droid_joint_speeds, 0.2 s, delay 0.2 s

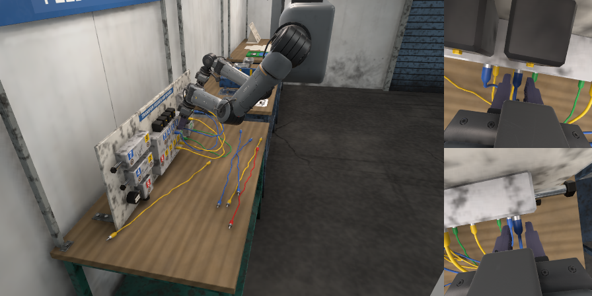R joints 19 -3 29 97 -23 -93 -6, 562 -389 285, 38 0 -93, 0 -100 0, 26. L joints 35 -6 -47 65 -23 -77 70, 564 -82 206, 38 0 -93, 0 -100 0, 26. Torso joints 687. Base. Camera 32 1247 871, 20 -85 -49, -97 -22 -2

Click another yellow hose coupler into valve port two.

[-0.67, -0.26, -0.17, 0.85, 0.04, 0.21, 0.30, 0.72, -0.29, 0.27, 0.24, 0.61, -0.01, -0.35, 0.06, 0.72, 0.000, 0.000, 0.000, 0.00]
